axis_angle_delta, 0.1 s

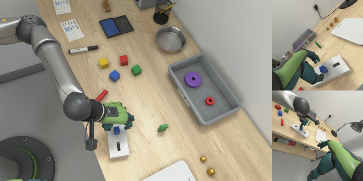R 513 0 236, 0 0 -100, 90 43 0, 96, tips 15 -12 123, 24 105 124, 6 106 125, -10 40 66, -21 39 60. L 665 260 90, 2 -1 -100, -87 -49 -1, 45, tips 15 -16 125, 24 -76 125, 6 -77 126, -10 -40 62, -21 -39 57. Camera 720 47 814, -4 46 -89, 96 26 10

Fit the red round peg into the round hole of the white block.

right position: 0.0 0.0 0.0; thumb: 0.0 0.0 0.0; index: 0.0 0.0 0.0; middle: -0.1 0.0 0.0; ring: 0.0 0.0 0.1; little: 0.1 0.0 0.0
left position: -1.3 1.4 2.7; rotation: 0.02 1.00 0.02 0.2; gripper: 4.6; thumb: 0.0 0.0 0.0; index: 0.0 0.0 0.0; middle: 0.0 0.1 0.0; ring: 0.0 0.0 0.1; little: 0.0 0.0 0.1
